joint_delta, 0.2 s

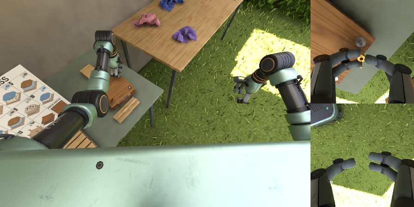R joints 5 50 105 52 -105 26, 429 -443 115, 0 0 -100, 97 -24 0, 24, tips 0 -22 129, 12 19 130, -12 20 131. L joints 45 -4 55 -3 -100 169, 634 204 75, 0 0 -100, 97 -23 0, 5, tips 0 13 129, 12 -10 130, -12 -9 130. Torso joints 742. Base. Camera 116 -4 683, 45 -1 -89, -3 -100 0

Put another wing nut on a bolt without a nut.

R500500501500500500501t500500500i500500499m500500500 L499505501503501497495t500496498i500504498m500503499 B500500500
